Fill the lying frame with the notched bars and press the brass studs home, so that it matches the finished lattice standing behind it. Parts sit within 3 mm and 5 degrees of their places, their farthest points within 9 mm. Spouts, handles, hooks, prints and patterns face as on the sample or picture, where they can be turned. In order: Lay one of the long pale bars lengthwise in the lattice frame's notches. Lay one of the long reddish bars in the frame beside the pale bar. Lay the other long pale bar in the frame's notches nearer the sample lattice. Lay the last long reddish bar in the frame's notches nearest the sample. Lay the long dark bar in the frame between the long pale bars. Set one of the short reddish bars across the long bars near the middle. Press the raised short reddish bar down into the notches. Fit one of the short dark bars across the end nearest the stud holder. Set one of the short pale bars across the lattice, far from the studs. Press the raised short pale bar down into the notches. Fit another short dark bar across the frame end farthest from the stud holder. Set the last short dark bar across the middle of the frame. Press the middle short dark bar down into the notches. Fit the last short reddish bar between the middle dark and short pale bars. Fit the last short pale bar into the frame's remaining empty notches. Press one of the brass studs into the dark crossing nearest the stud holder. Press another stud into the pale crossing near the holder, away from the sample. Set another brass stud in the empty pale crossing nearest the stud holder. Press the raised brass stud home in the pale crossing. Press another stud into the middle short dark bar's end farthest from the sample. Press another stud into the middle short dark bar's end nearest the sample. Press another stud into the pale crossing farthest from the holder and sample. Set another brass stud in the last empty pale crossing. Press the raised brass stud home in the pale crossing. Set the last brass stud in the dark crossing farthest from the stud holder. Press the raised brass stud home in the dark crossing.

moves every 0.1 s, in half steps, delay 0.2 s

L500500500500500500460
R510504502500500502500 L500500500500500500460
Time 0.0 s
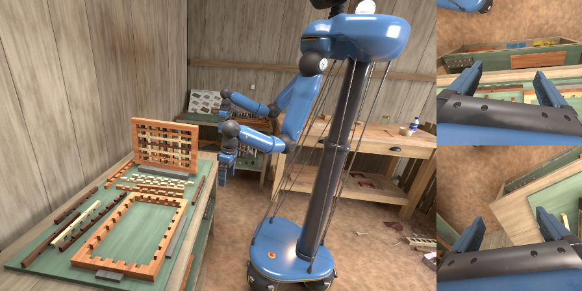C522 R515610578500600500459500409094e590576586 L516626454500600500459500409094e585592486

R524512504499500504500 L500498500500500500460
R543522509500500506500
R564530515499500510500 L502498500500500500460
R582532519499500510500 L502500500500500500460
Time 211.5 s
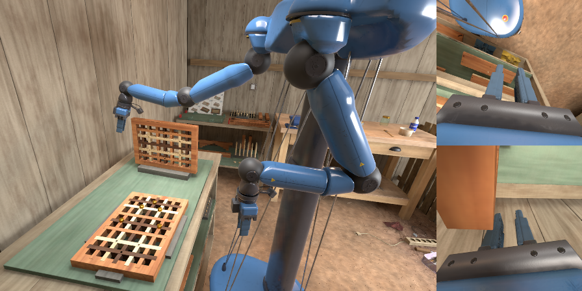C522 R372602528476597495508497400025e464547514 L528636391500600500511500401024e608576386

R532542589500502506500
R544554578501500504500
R551558565503500506500
R559564551503498506500
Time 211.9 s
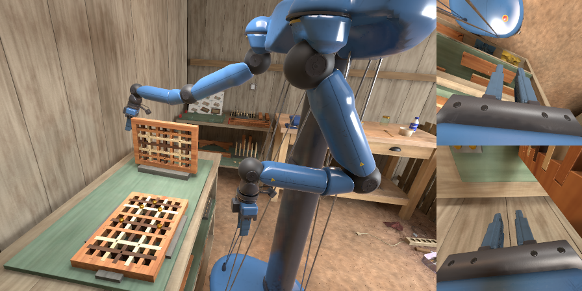C522 R376608550472596495506496400025e467547524 L528636391500600500511500401024e608576386

R566568544501498504500
R568570537503496503500
R568572531503496503500
R565570528501496501500
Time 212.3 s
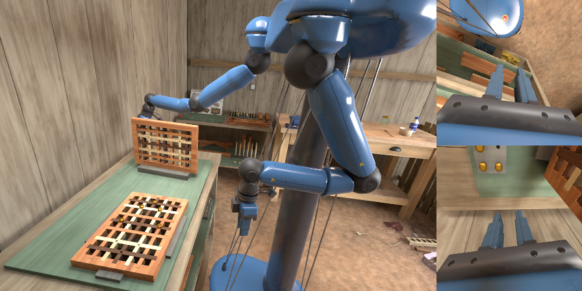C522 R389622562468595496507498400025e478560529 L528636391500600500511500401024e608576386

R559564528501496501500
R545550523
R530534516501500501500
R513516507
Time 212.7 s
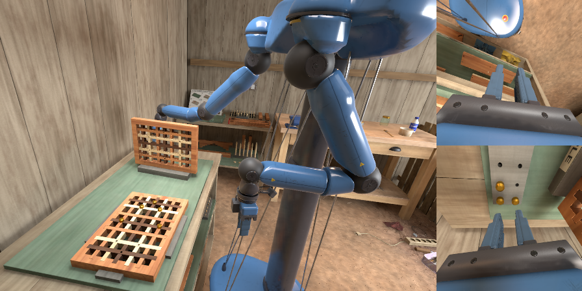C522 R403637569467594496510500401025e489569529 L528636391500600500511500401024e608576386

hold
R500498500
hold
R500502500
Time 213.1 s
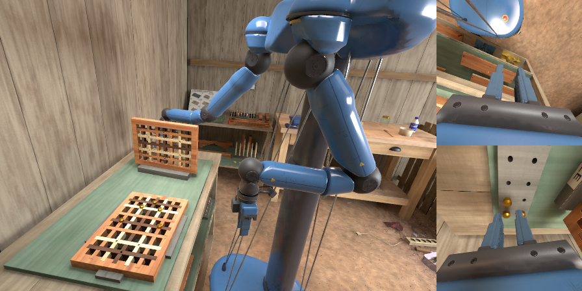C522 R407642571466594497510500401025e492571529 L528636391500600500511500401024e608576386

R500510500
R500520500
R500528500
R500530500
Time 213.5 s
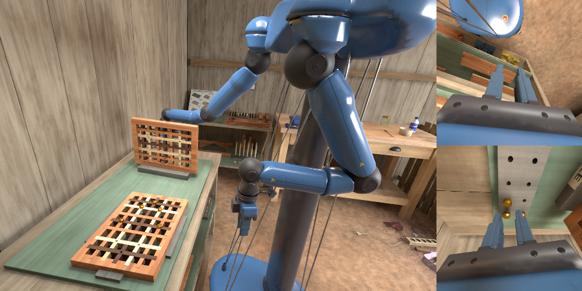C522 R407643571466594497510500401025e492571530 L528636391500600500511500401024e608576386

R501526499
R500520500
R500510500
hold
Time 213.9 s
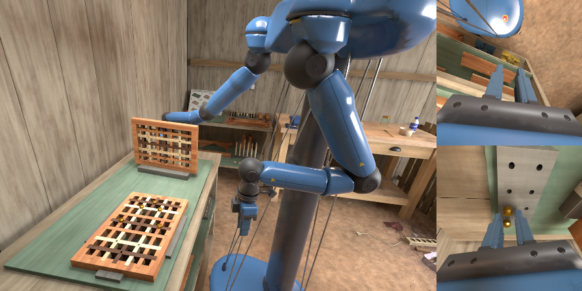C522 R407649571466594497510500401025e490569531 L528636391500600500511500401024e608576386

hold
R501500499500498500475
hold
R500502500
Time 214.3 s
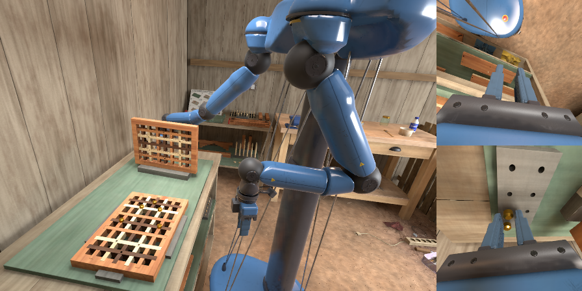C522 R407651571466594497510500401025e489568531 L528636391500600500511500401024e608576386

hold
hold
hold
R501484501
R500462500
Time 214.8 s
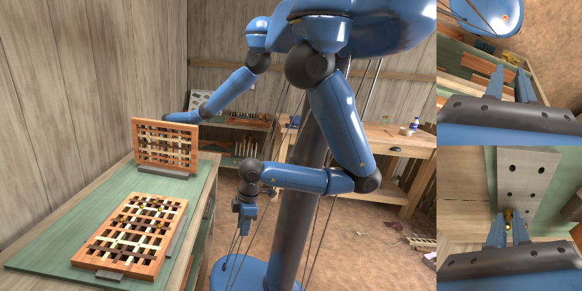C522 R407651571466594497511500401016e489568531 L528636391500600500511500401024e608576386

R494442500499502499500
R486428497
R465422490497504497500
R442420482497506494500
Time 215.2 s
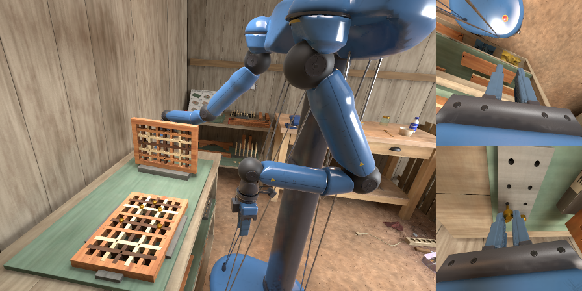C522 R406643571467594496510500401016e491570530 L528636391500600500511500401024e608576386

R426422474497504494500
R422426467499504496500
R425430459497504497500
R432432449497502497500
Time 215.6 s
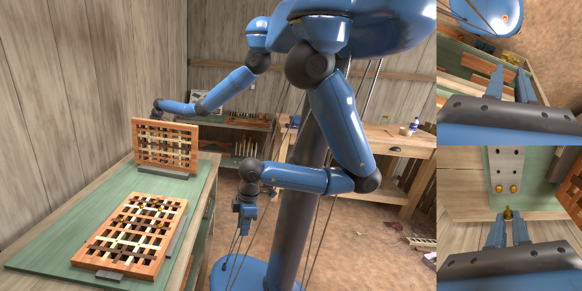C522 R395626567469595496507498400016e482562530 L528636391500600500511500401024e608576386

R439436436499500496500
R446444424500500494500
R459454411497498494500
R472464401497496494500
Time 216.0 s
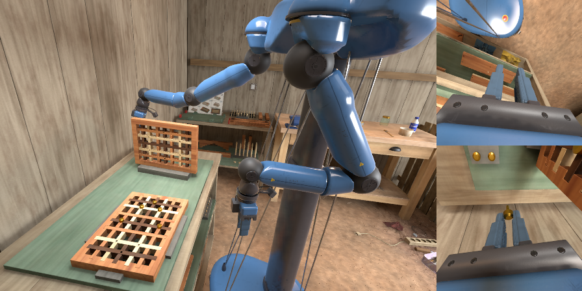C522 R380612556472596495505496400016e469548528 L528636391500600500511500401024e608576386

R485474394500494494500
R497482393501492496500
R509492390500492497500
R517498390499492496500
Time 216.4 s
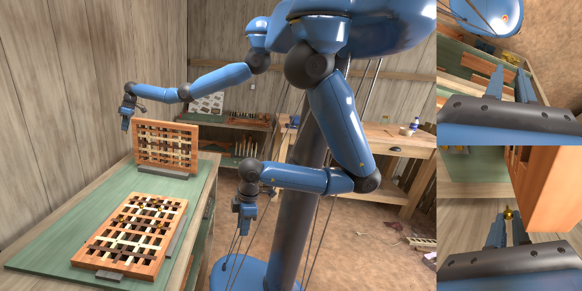C522 R373603535477597494508495400016e464545518 L528636391500600500511500401024e608576386

R526504393500492497500
R530510394499490499500
R537516395499490499500
R540516398500490500500
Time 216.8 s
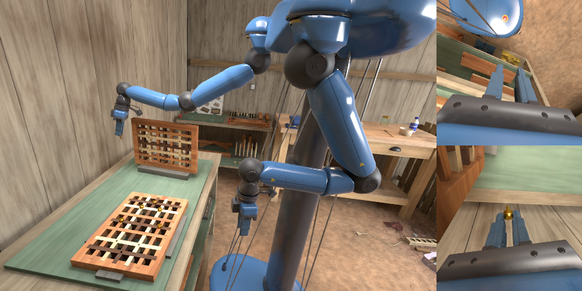C522 R376603511479598493514496401016e467554505 L528636391500600500511500401024e608576386

R543520401499488501500
R547522402499488501500
R548524404500488503500
R550526402500490503500
